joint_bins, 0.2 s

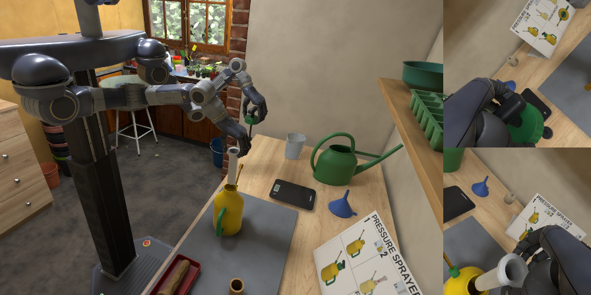R joints -85 78 76 86 -69 -66 -13, 487 123 400, 0 0 -100, 97 26 0, 44, tips 15 18 124, 21 78 126, 4 77 126, -12 68 122, -27 71 109. L joints 64 48 -30 98 53 -104 -23, 457 413 410, 0 0 -100, -97 26 0, 56, tips 16 -13 125, 21 -84 126, 4 -83 125, -13 -76 121, -28 -78 109. Torso joints 752. Base. Camera 735 -578 855, -33 79 -51, 91 42 5

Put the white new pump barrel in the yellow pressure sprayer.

127 125 130 129 130 130 128 78 127 127 128 129 129 128 128 128 128 128 128 128 128 128 128 128 128 128 128 128 128 128 109 126 128 128 128 128 128 128 128 128 128 128 128 128 128 128 128 128 128 128
